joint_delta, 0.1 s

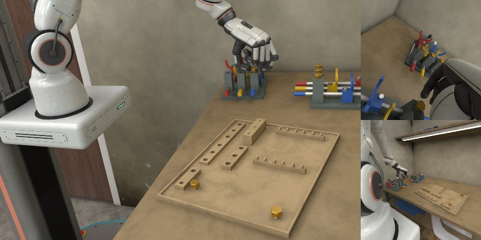R joints -49 30 102 -65 46 84, 550 408 95, -1 -2 -100, 99 -13 0, 14, tips 24 41 154, 24 92 156, 9 62 104, -14 57 92, -31 57 82. Torso joints 546. Base. Camera 798 -847 541, -36 83 -42, 93 34 -13

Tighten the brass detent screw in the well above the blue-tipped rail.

R543462563523305399499t500501500i500500501m500500501r500500501l500499501 B500500500
